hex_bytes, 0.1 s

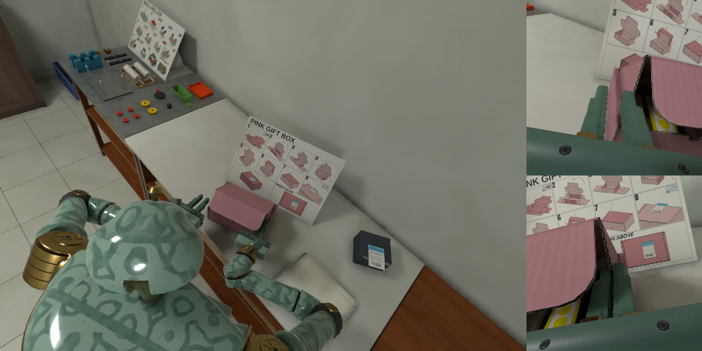R 151 872 501, 42 4 91, 91 1 -42, 2. L -74 852 565, 46 21 86, 88 -1 -47, 16. Base. Camera 981, 13 76 63, 99 -17 0

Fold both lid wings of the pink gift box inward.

800800800800800800FFF8687AA8AD78E64E88EC25800800800
